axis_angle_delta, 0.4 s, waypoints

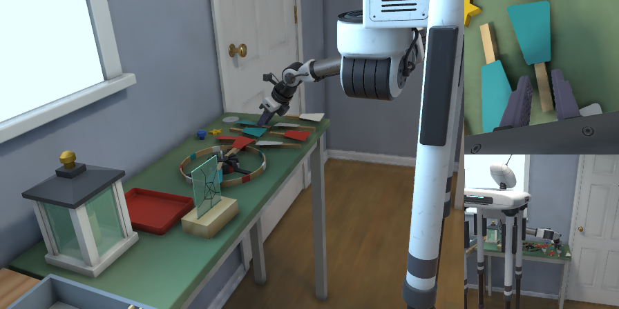R 704 -456 30, 60 -11 -79, -20 -98 -1, 24. Base. Camera 62 858 565, 47 -79 -40, -88 -47 -11

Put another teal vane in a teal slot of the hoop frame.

position: 0.9 -0.1 -1.2; rotation: 0.11 0.99 -0.06 0.5
base: 0.0 0.0 0.0
